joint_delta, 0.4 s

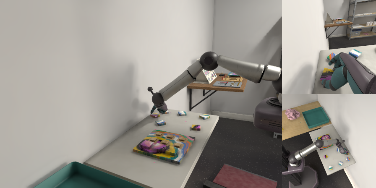R joints -16 75 11 54 103 -63 -5, 769 95 44, 67 -7 -74, -11 -99 0, 34, tips 15 13 124, 15 81 125, 6 44 74, -10 40 66, -21 39 60. Torso joints 694. Camera -71 1071 524, 68 -68 -26, -72 -69 -6

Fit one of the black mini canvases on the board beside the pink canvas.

R497531499474498499506505t500496500i500503500m500500499r500500500l500500500
